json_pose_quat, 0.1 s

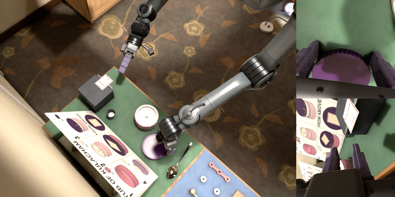R 360 -217 104, 89 31 -34, -20 -40 -89, 26. L 441 134 18, 0 0 -100, 42 91 0, 94. Base. Camera 700 254 1109, -30 -27 -92, -70 72 2
{"right": {"position": [0.360, -0.217, 0.104], "rotation": [0.408, -0.734, 0.363, -0.404], "gripper": 0.026}, "left": {"position": [0.441, 0.134, 0.018], "rotation": [0.001, 0.216, 0.976, 0.000], "gripper": 0.094}, "base": [0.000, 0.000, 0.000]}

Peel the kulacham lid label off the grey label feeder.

{"right": {"position": [0.363, -0.228, 0.095], "rotation": [0.453, -0.636, 0.430, -0.454]}, "left": {"position": [0.447, 0.131, 0.015], "rotation": [0.003, 0.216, 0.976, 0.000]}}
